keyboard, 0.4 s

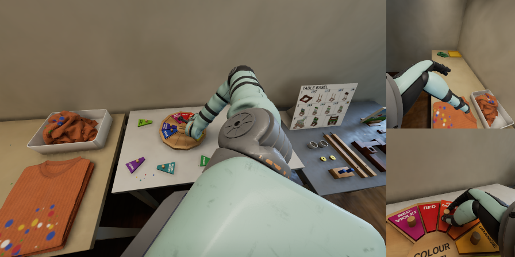R 6 587 541, -43 74 53, 66 -14 74, 3, tips 13 28 104, 13 50 105, 6 37 56. L -503 73 -9, -17 61 77, 96 -5 26, 81, tips 13 10 103, 18 -89 104, 3 -89 105. Base. Head -54 50. Camera 633, 3 78 62, 100 -4 0

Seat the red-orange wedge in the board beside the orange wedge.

R> d1 f5 w1 k5 j4 x3
